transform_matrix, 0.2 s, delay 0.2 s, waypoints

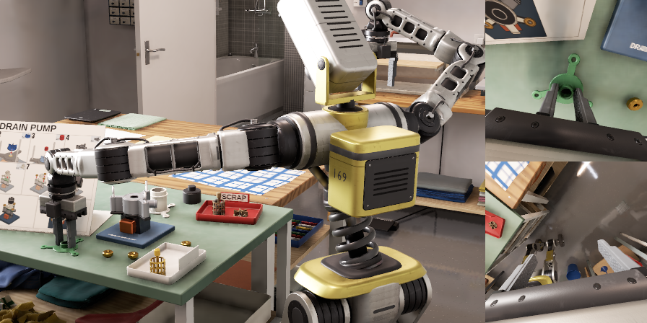R 370 -350 359, 0 0 -100, 0 -100 0, 110. L 453 541 18, 0 0 -100, -83 -56 0, 28. Base. Camera -1224 960 704, 84 -46 -27, -48 -88 0
right matrix: 1.000 -0.001 0.000 0.370 -0.001 -1.000 0.000 -0.350 0.000 0.000 -1.000 0.359; gripper: 0.110
left matrix: 0.562 -0.827 -0.005 0.453 -0.827 -0.562 0.002 0.541 -0.004 0.003 -1.000 0.018; gripper: 0.028
base: 0.000 0.000 0.000

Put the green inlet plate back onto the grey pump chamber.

right matrix: 1.000 -0.001 0.000 0.369 -0.001 -1.000 0.000 -0.350 0.000 0.000 -1.000 0.359
left matrix: 0.552 -0.834 -0.004 0.453 -0.834 -0.552 -0.004 0.541 0.000 0.006 -1.000 0.019; gripper: 0.000
